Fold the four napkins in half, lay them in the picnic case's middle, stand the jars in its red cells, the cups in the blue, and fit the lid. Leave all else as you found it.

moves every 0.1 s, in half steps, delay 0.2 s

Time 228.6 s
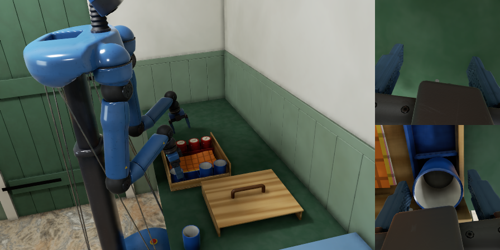C526 R469717572516598505528500404080e415679505 L472722692521598505404521480090e413681627

R530478431
R531494423498502500508
R534500419498506500500
R532502417498506502500
R530502417498508502500
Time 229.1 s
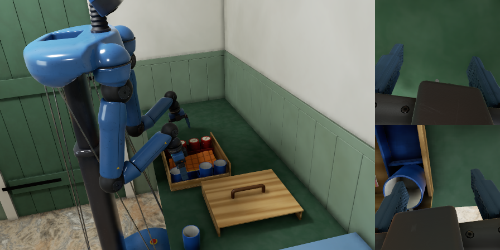C526 R476711556515599505527500404088e409678506 L472722692521598505404521480090e413681627

R530504417498510502500
R528504417500510502500
R526504416498510502500
R524504416498510502500
R522502414498510502500
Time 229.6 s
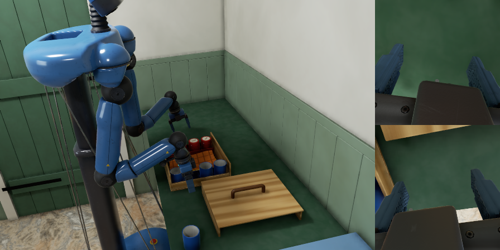C526 R485712531513599503519501402088e402677517 L472722693521598505404521480090e413681627

R518502414498508502500
R514502413498508502500
R504502412498510502500
R496502411498510502500
R488504412498508502500
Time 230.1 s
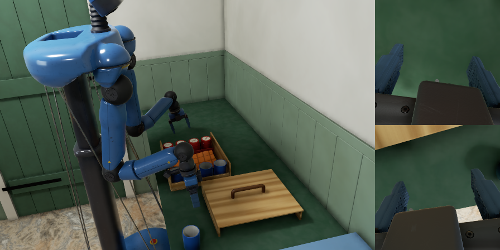C526 R489712507512599502510501401088e408679525 L472722693521598505404521480090e413681627

R486502414498508502500
R486502414498506502500
R488504414498504502500
R491508424
R495512439500502502500
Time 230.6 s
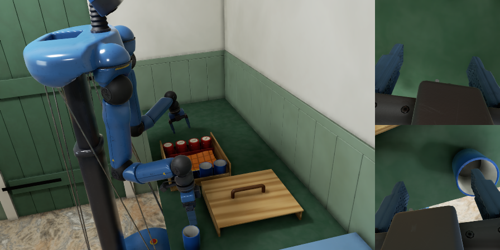C526 R485713484511599501504500400088e417680527 L472722693521598505404521480090e413681627

R499514456
R499514472
R500508486
hold
hold
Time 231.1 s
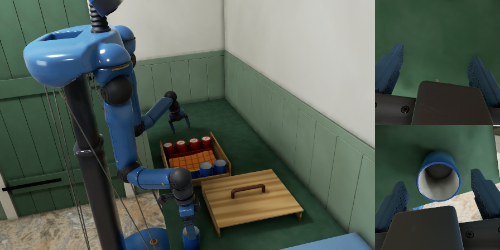C526 R485716473510599501503501400088e422681524 L472722692521598505404521480090e413681627

R500500500
hold
R500508500
R500516500
R498524500
R498528500
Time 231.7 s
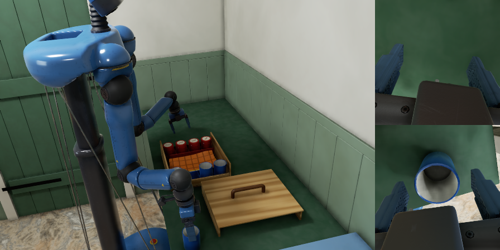C526 R485718473510600500503500400088e422681525 L472722692521598505404521480090e413681627

R500532500
R500532500
R500526500
R498518502
R498508502
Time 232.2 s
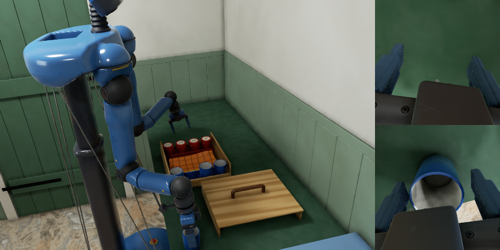C526 R485726473510600500503500400088e421681526 L472722692521598505404521480090e413681627

R500502500
hold
hold
R500500500498502500496
hold
hold
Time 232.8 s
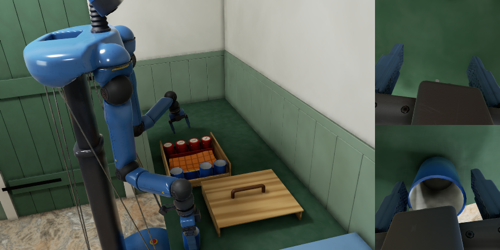C526 R484727473510599500503500400088e420680526 L472722692521598505404521480090e413681627

hold
hold
hold
R500498500500500500496
hold
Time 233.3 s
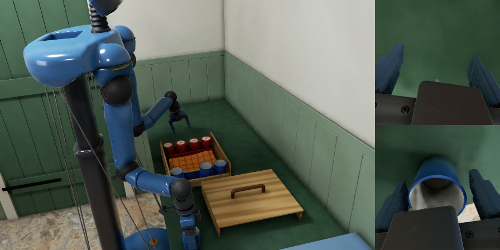C526 R484727473510599499502499400084e420680526 L472722692521598505404521480090e413681627

R500500500500500500496
hold
R500500500500498498496
hold
R500500500500500500496
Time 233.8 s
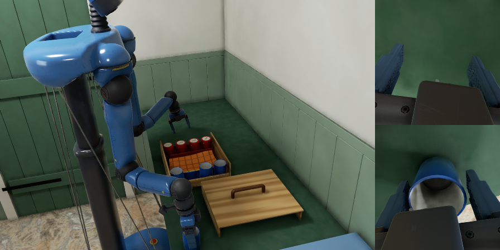C526 R485727473511599500503499400072e420680526 L472722692521598505404521480090e413681627

hold
R500500500500500500496
hold
R500500500500500500496
hold
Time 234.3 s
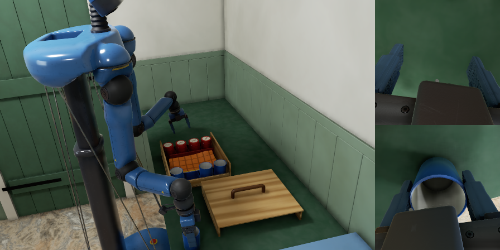C526 R485727473511599499503499400066e420680527 L472722692521598505404521480090e413681627

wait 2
R500486500
R500470500
R504454504
R507442513
R516442538
R523450563502498500500
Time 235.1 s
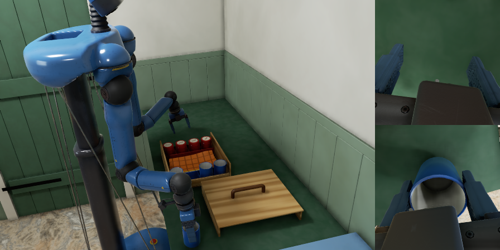C526 R485718474511599499503499400066e421681525 L472722692521598505404521480090e413681627

R523468581502496500500
R519486591502494500500
R515494596500494500500
R511496596500494500500
R509498596502494498500
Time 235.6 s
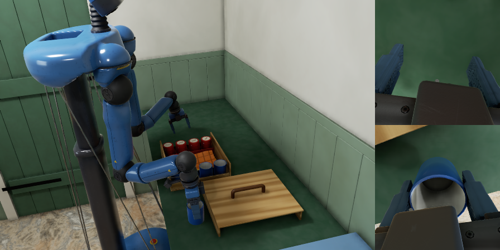C526 R491710496510599499507499400066e416680525 L472722692521598505404521480090e413681627

R507498595502494498500
R505498595502494500500
R503500597502494500500
R501500597502494500500
R499500597502494500500
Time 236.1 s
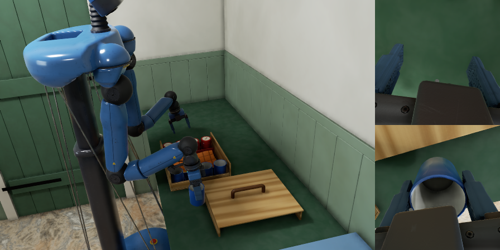C526 R492710522510599500512499401066e411680520 L472722692521598505404521480090e413681627

R497502596502494500500
R495504594502494500500
R496504584502494500500
R496502570502494500500
R496502552
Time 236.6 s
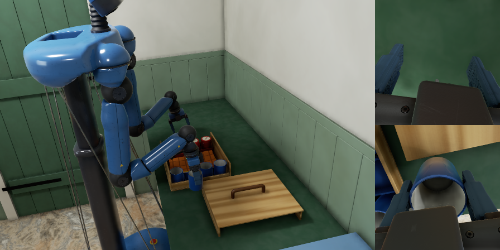C526 R491710548510599501518499402066e417680517 L472722692521598505404521480090e413681627

R496502538500498500500
R495502528500498500500
R495500526
R494502532502498500500
R493504539
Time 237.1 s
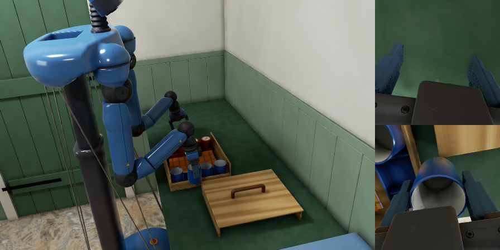C526 R490711557510599501520499402066e420681517 L472722692521598505404521480090e413681627

R491504545500498500500
R491506545
R491508545500498500500
R491508543502496500500
R492508533
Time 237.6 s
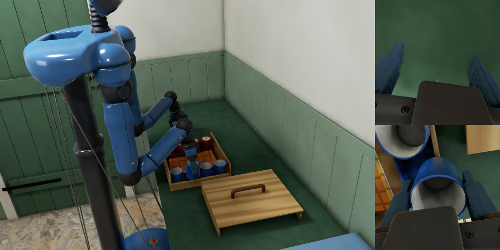C526 R488713570510599501521499402066e425681520 L472722693521598505404521480090e413681627

R495506524500498500500
R498502514
hold
hold
hold
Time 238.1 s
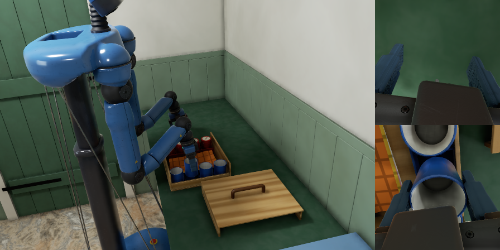C526 R486714576510599502523499403066e427681521 L472722693521598505404521480090e413681627

R498500498
R496504500
R496508500
R498510500
R500510500
R500510500
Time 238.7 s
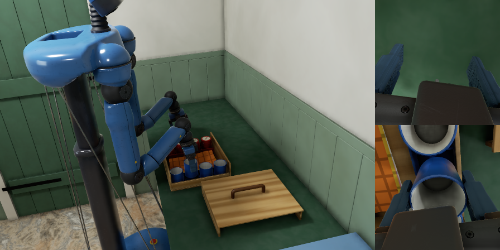C526 R486715576510599502523499403066e426681521 L472722692521598505404521480090e413681627

R500510500
R500508500
R500508500
R500510500
R500512500
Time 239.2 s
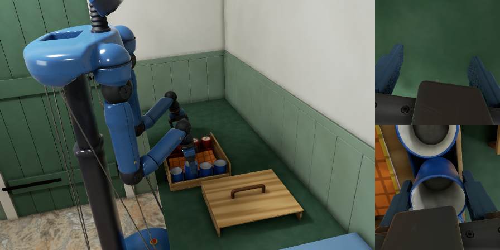C526 R486718576510599502523499403066e425681520 L472722692521598505404521480090e413681627

R500510500
R500510500
R498510500
R498510500
R500510500
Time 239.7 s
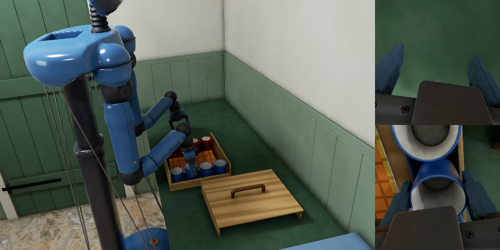C526 R486722576510599502523499403066e425681520 L472722692521598505404521480090e413681627

R500510500
R500510500
R500510500
R500510500
R498506498
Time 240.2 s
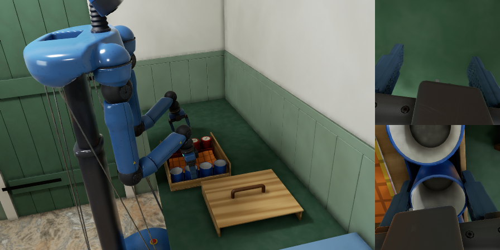C526 R486725576510599502523499403066e424681519 L472722692521598505404521480090e413681627

R500498500
R500498498
R500498500500500500505
hold
R500498500
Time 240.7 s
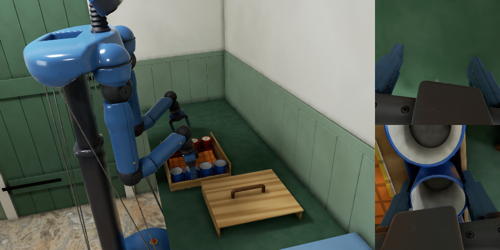C526 R486725576510599502523499403066e424681519 L472722692521598505404521480090e413681627

hold
R500500500500500500514
hold
hold
hold
hold
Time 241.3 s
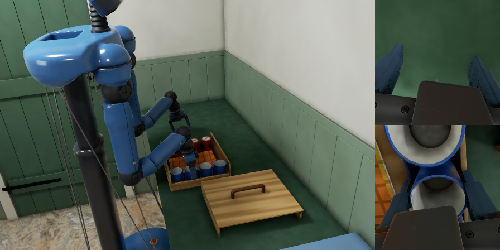C526 R486725576510599502523499403070e424681519 L472722692521598505404521480090e413681627

hold
hold
hold
R500488500
R498474500
R500458500
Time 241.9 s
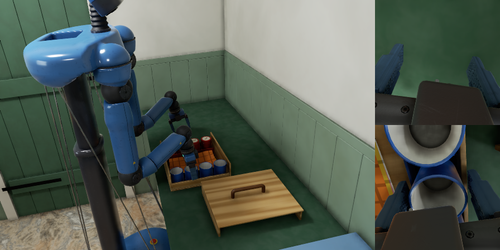C526 R486724576510599502523499403080e424681519 L472722692521598505404521480090e413681627

R504450496
R520452480
R537458462
R550472452
R558486449500500500496
